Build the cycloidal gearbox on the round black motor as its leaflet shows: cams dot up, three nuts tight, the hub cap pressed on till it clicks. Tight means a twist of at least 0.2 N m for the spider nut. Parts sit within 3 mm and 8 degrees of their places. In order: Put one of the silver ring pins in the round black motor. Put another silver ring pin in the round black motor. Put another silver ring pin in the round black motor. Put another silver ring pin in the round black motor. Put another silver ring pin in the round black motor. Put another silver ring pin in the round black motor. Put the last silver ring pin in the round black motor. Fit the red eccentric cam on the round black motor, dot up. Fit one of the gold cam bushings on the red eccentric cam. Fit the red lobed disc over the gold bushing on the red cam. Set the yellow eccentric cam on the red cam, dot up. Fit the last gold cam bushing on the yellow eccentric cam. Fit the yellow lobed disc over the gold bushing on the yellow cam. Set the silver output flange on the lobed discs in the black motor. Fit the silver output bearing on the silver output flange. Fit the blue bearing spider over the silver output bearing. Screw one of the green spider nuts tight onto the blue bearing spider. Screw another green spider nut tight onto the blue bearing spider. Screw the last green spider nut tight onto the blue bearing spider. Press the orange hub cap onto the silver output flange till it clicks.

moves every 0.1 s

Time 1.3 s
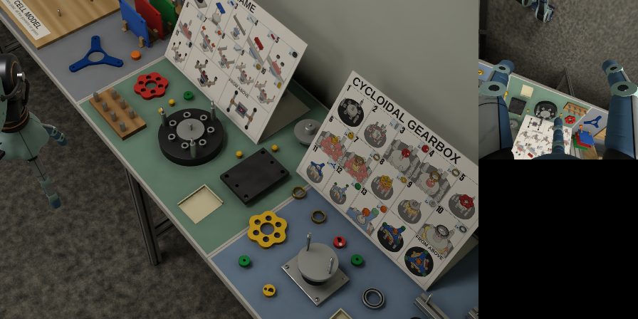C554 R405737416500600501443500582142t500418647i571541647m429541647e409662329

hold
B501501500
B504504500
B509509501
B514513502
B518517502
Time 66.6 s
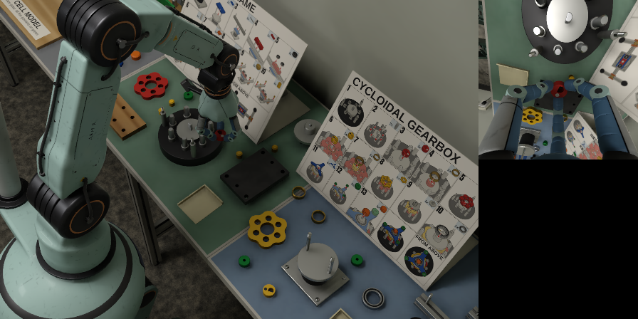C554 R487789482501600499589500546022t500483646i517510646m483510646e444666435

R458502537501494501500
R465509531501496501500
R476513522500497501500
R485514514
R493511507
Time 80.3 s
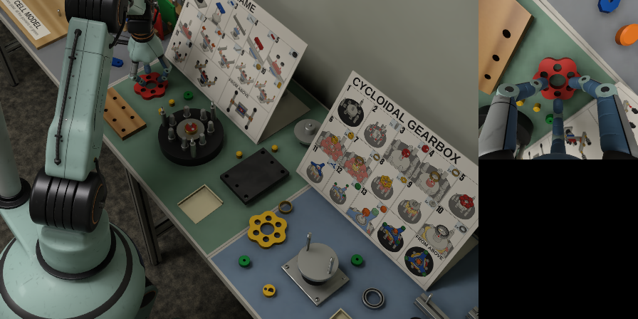C554 R440808545500600500567500574039t500473646i524513646m476514646e434690477

hold
R499507500t500499500i500501500m499501500
R498513500
R499515500
R500513500
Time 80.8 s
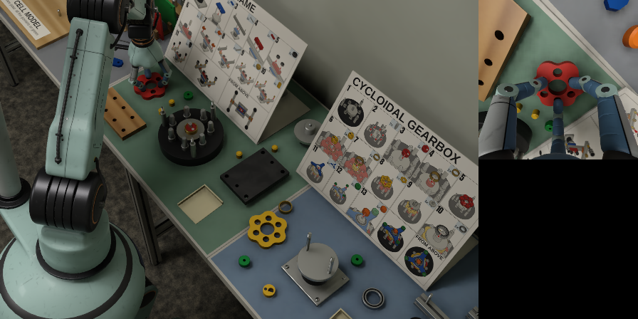C554 R439813545500600500567500574041t500472646i524514646m475514646e434692479

R500508500
Rt500499501i501500501
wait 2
Rt500502499i496498499m504498499
R500503500500501500500t500513495i484491493m516491493
Rt500523489i472484483m528484484
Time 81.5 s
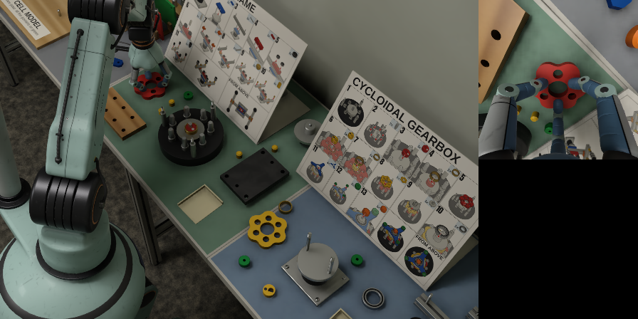C554 R439814545500600500567500574038t500473646i523513646m476514646e434692480

Rt500527487i467481478m532481479
Rt500523489i472484482m528484483
Rt500518491i473485483m527486484
Rt500519490i472485482m527485483
Rt500520490i471484481m528485482
Rt500521490i470484481m529484482
R499503500t500521489i469483480m530484481
R499497500
R500490499500499500500
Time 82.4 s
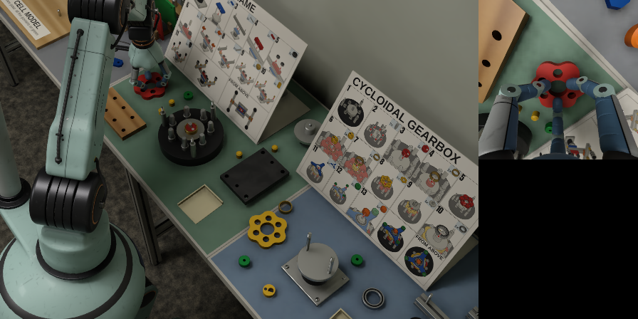C554 R439813545500600500568500573030t500478644i521511645m479511645e434692479

R502477496500497500500t500520490i472485482m528485482
R506468491500493500500t500514494i478489488m521489489
R513466481500484500500t500516493i477488487m523488487
R519468471500476500500t500519491i474486484m526487484
R522471466500470500500t500521489i471485481m529485481
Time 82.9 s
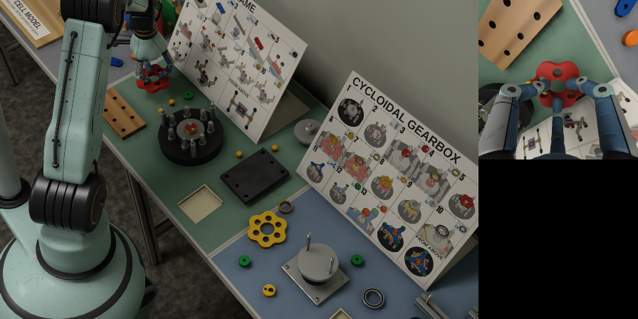C554 R444798537500600501549499587030t500478645i521510645m479510645e436681468

R523472464499466500500t500523488i469484479m530484480
R523474465499465500500
R524477464499465500500
R525484461499464500500
R527491459499464500500
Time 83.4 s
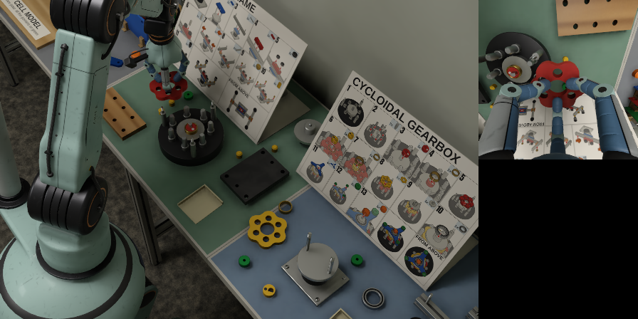C554 R457785517500600501487499599030t500478645i521511645m479510645e438670449

R527498459499466500500
R526503461499470500500
R521511469499477500500
R514517478499484500500
R509517486499490500500
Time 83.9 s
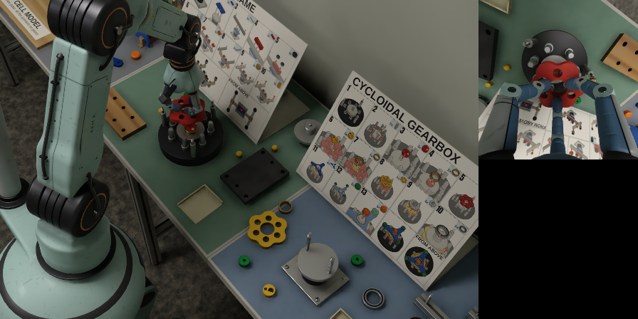C554 R469789499499600500441500581030t500478645i521511645m479510645e441667441

R505513493
R501507497500499499500
hold
R500500500
hold
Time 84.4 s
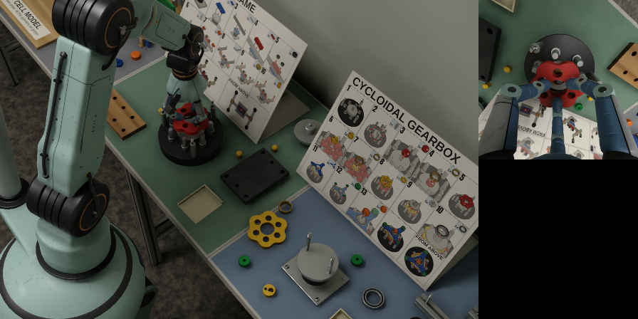C554 R470792497500600500438500578030t500478645i521511645m479510645e442668442

hold
hold
R499503500
R499507500
R500509500
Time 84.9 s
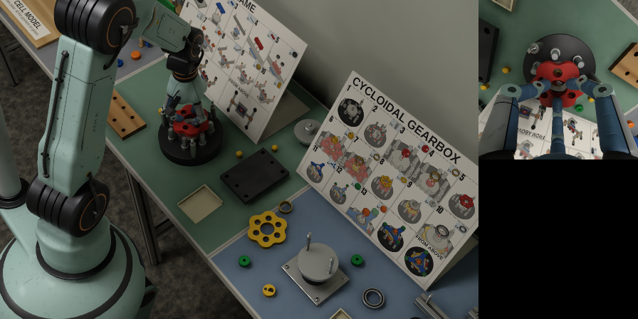C554 R470794497500600500438500578030t500478645i521511645m479510645e442668443

R500509500
R500511500
R500513500
R500513500
R500511500
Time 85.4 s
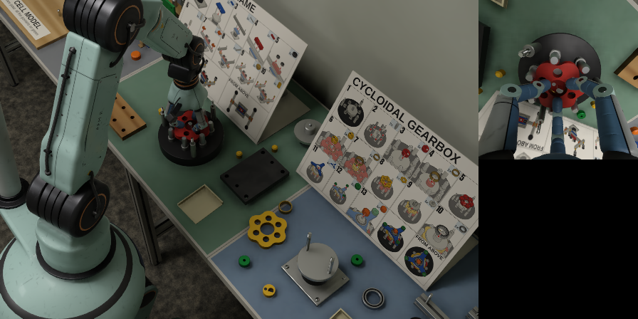C554 R470801497500600500438500578030t500478645i521511645m479510645e444670447

R500507500
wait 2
Rt500522488i470484480
Rt500516492i477488486m523488487
R500499500t500504499i491496497m509497497
R500491500t500495502i502503501m498503501
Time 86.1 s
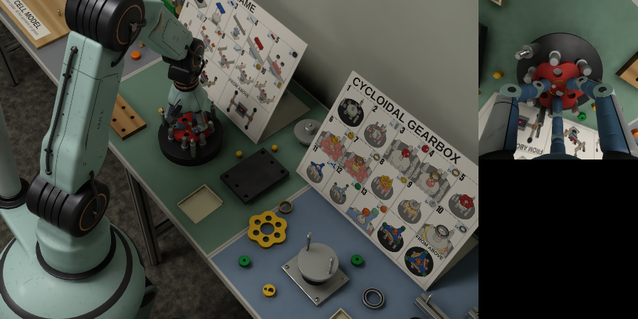C554 R470801497500600500438500578030t500478645i521510645m479510645e445671448

R501481498t500493502i504504502m496504502
R504469489500501500500t500493502i505505502m495505502
R509463478500502500500t500497501i503502501m497502501
R516473462500504500500
R522488450500505501500t500501500
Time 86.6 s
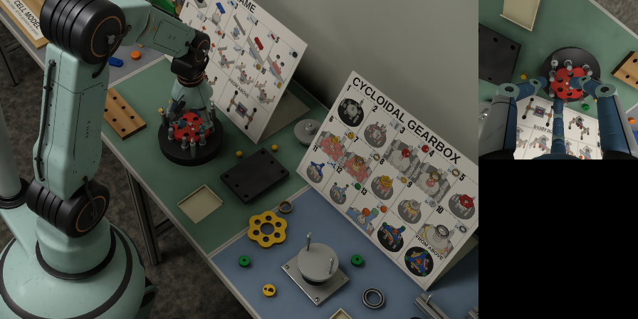C554 R476787484500600501441500581042t500471647i525514647m475514647e439664434

R525498444499506501500
R525502443499507500500
R525505442499507499500
R524506444499507499500
R525506444499507500500
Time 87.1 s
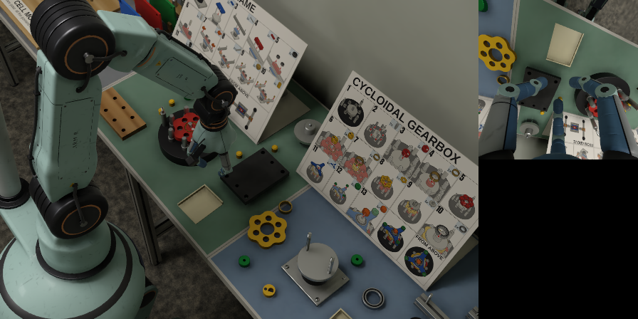C554 R489788454500600501452499588041t500472647i525514647m475514647e437662424

R525507444499507500500
R525507443499508499500
R525507443498508499500
R525507442498507500500
R526507443499507500500
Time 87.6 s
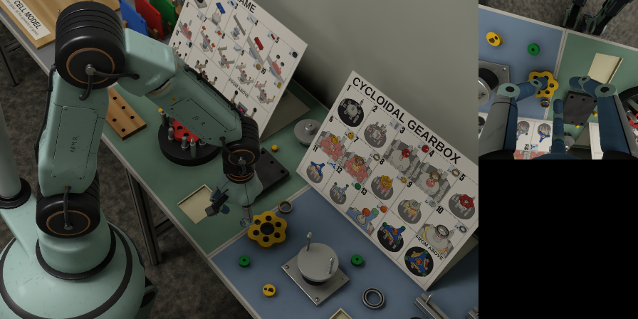C554 R503792423499600501464499593041t500472647i525514647m475514647e444663420

R526506443499507499500
R526507442498506499500
R525509444498505500500
R524514448499505500500
R516523464
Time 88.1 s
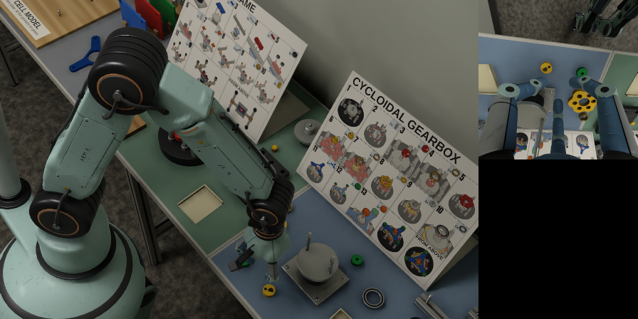C554 R516797394499600501474499597041t500472647i525514647m475514647e459668411

R508531481
R503528493498501499500
R501520498
R500510500
R499504500500500500500
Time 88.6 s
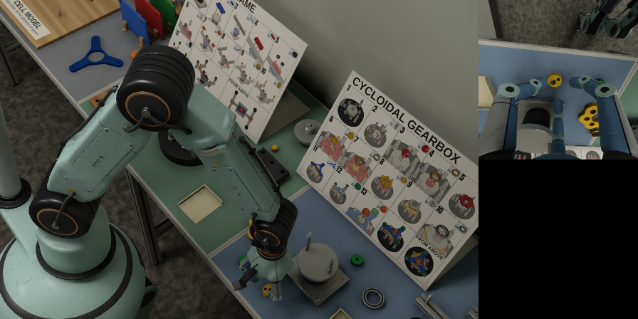C554 R517808391500600500475500597041t500472647i525514647m475514647e469674408

hold
R500500500
R501501500t500502499i498499499m501499499
R502506497t500506498i493496498m507496498
R502512495t500501500i499499500m501500500
R501515496t500506498i493496497m507496497
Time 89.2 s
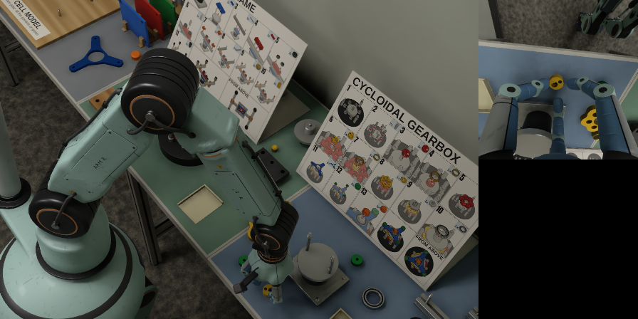C554 R517810390500600500475500597033t500475646i521512646m479512646e471675407

R500515498t500499501i501501501m499501501
R500509500i502501501
R500503500
hold
hold
Rt500505500i496498500m504497500
